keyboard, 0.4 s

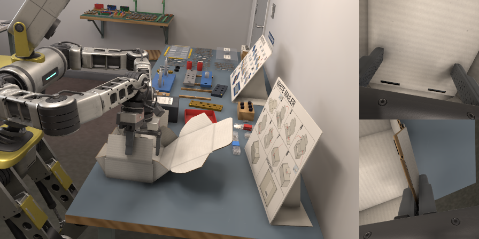R -115 567 962, -4 95 -29, -13 -30 -95, 3. L -89 662 1135, 0 100 -1, -99 0 14, 100. Base. Camera 677, 3 43 90, 100 -7 0

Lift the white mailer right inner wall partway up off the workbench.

R> a5 f2 s32 i17 l3 x3
